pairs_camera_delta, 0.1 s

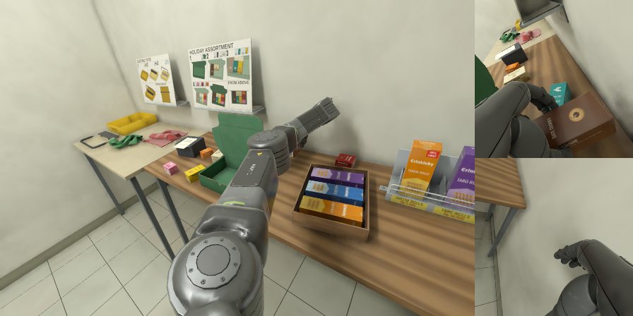R 267 310 -209, 15 86 49, 97 -22 8, 96, tips 15 -12 123, 21 106 124, 4 106 125, -13 107 122, -28 104 102. L 243 -68 864, 16 66 73, 82 32 -47, 54, tips 15 -12 124, 23 -81 125, 7 -80 125, -10 -41 57, -21 -41 52. Base. Head 80 28. Camera 494, -16 -86 -49

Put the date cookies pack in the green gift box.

R: position x=+1 y=+0 z=+0 rotation rx=+0.1 ry=+0.0 rz=+0.0 thumb thumb_x=+0 thumb_y=+0 thumb_z=+0 index index_x=+0 index_y=+0 index_z=+0 ring ring_x=+0 ring_y=+0 ring_z=+0 | L: position x=-1 y=-1 z=-26 rotation rx=+1.7 ry=+7.2 rz=+3.6 grip=-15 thumb thumb_x=+1 thumb_y=-14 thumb_z=-1 index index_x=-1 index_y=+6 index_z=-1 middle middle_x=+0 middle_y=+8 middle_z=-1 ring ring_x=-1 ring_y=+0 ring_z=-1 little little_x=+0 little_y=+0 little_z=+0 | base forward=+0 left=+0 turn_left=+0.0 | head pan=-0.1 tilt=+0.0
